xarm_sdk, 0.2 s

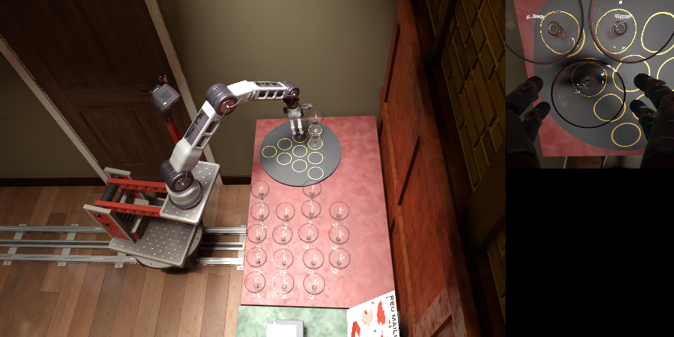R 766 499 121, 13 3 -99, 22 -98 0, 109, tips 18 -64 147, 18 61 147, -18 61 147, -18 -62 147. Base. Camera 1168 -876 1852, -27 50 -82, 95 28 -13
arm.set_servo_cartesian([765.9, 499.0, 120.7, 179.8, -7.8, 12.8])
arm.set_gripper_position(736)
arm.move_thumb(18.3, -63.9, 146.8)
arm.move_index(18.4, 61.3, 146.9)
arm.move_middle(-18.4, 61.4, 146.9)
arm.move_ring(-18.4, -61.7, 146.7)
base.move(0.0, 0.0, 0.0)

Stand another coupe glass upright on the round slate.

arm.set_servo_cartesian([768.3, 493.2, 147.0, 179.8, -7.8, 15.3])
arm.set_gripper_position(749)
arm.move_thumb(18.1, -64.5, 146.7)
arm.move_index(18.4, 62.3, 146.8)
arm.move_middle(-18.4, 63.7, 146.8)
arm.move_ring(-18.4, -62.8, 146.6)
base.move(0.0, 0.3, 0.0)
